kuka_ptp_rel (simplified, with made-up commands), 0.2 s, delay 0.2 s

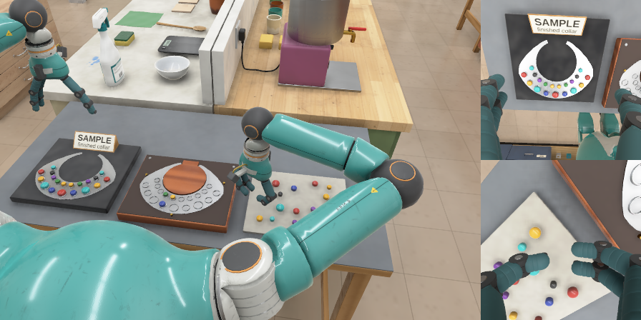R joints 105 80 -63 125 101 -92 18, 421 -206 59, 0 1 -100, 60 80 1, 23, tips 0 -21 130, 12 19 131, -12 19 131. L joints 141 84 -88 92 -66 105 -50, 499 304 231, 0 0 -100, 0 -100 0, 126, tips 0 75 145, 12 -74 147, -12 -74 147. Torso joints 372. Base. Camera -206 -265 757, 73 11 -67, 15 -99 0

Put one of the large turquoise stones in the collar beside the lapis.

R: PTP_REL {A1 -2.43, A2 2.63, A3 -0.29, A4 -0.99, A5 -0.94, A6 1.76, A7 -4.02}
R: GRIP(22.8)
